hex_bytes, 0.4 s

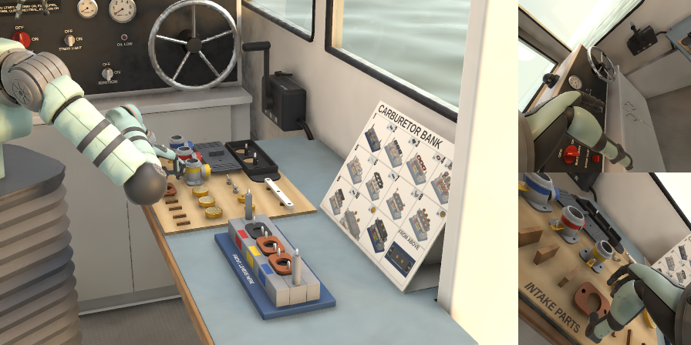R -239 744 1715, 0 100 0, 95 0 32, 35, tips 13 6 94, 12 72 94, 6 37 62. L -670 403 2166, 0 100 0, -63 0 -78, 81, tips 13 10 103, 18 -89 104, 3 -89 105. Base. Camera 786, 0 39 92, 100 0 0

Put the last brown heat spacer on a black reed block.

7EB8058058008008008E6800800800800800800800800800800800800800800800000800800800800800800800800800800800800
